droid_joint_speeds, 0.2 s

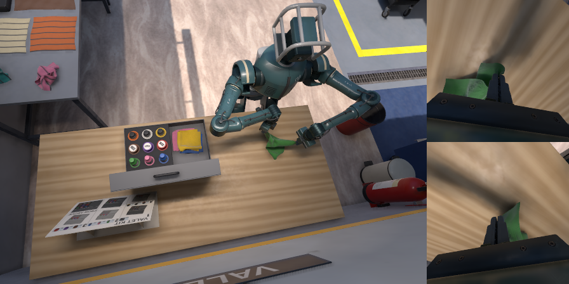R joints 94 37 -93 138 85 -86 57, 295 -90 115, 11 5 -99, -70 72 -4, 2. L joints 106 32 -110 112 99 -75 -1, 403 102 105, 0 0 -100, 97 22 0, 2. Torso joints 364. Base. Camera 678 -597 1287, -29 16 -94, 20 98 10

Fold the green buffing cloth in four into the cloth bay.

[0.10, 0.02, 0.13, -0.14, 0.34, -0.08, -0.84, 0.97, 0.14, 0.30, 0.07, 0.33, 0.06, -0.09, -0.19, 0.97, 0.000, 0.000, 0.000, 0.00]
